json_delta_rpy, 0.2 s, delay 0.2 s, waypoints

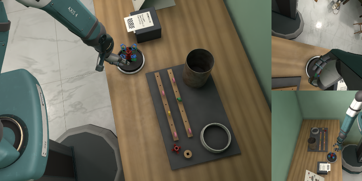R 404 251 133, 64 -21 -74, -54 55 -63, 19, tips 15 30 124, 24 64 125, 6 64 125. Base. Camera 418 -187 945, 1 36 -93, 97 -22 -8

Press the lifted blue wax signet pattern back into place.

{"arm": {"position": {"x": -9.0, "y": 15.3, "z": -5.1}, "rotation": {"roll": -6.6, "pitch": 2.9, "yaw": 24.7}, "grip": 0.19, "thumb": {"thumb_x": 0.3, "thumb_y": 1.5, "thumb_z": -0.7}, "index": {"index_x": 0.1, "index_y": -0.3, "index_z": 0.0}, "middle": {"middle_x": 0.0, "middle_y": -0.4, "middle_z": 0.4}}, "base": {"forward": -0.1, "left": 0.0, "turn_left": 0.0}}
